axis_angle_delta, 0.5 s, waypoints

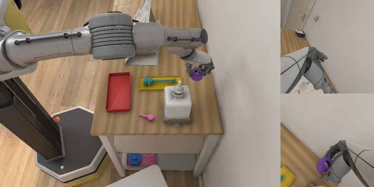R 765 -292 191, -1 1 -100, 98 -19 -1, 45, tips 14 20 134, 26 82 135, 8 82 135, -11 47 60. L 609 174 449, 51 -79 -34, -78 -59 19, 104, tips 9 10 133, 25 -112 135, 7 -113 135, -11 -113 131. Base. Camera 380 -828 927, 13 57 -81, 95 -32 -8

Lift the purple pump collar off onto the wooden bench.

right position: 3.6 1.6 -11.6; rotation: -0.02 -0.04 -1.00 15.9; gripper: 3.1; thumb: 0.1 3.8 -1.3; index: -0.3 -1.9 -0.4; middle: 0.0 -1.9 -0.6; ring: 0.0 0.0 0.0
left position: 0.0 0.0 0.0; rotation: 0.20 0.10 -0.98 0.1; middle: 0.0 0.0 0.0
base: 0.0 0.0 0.0
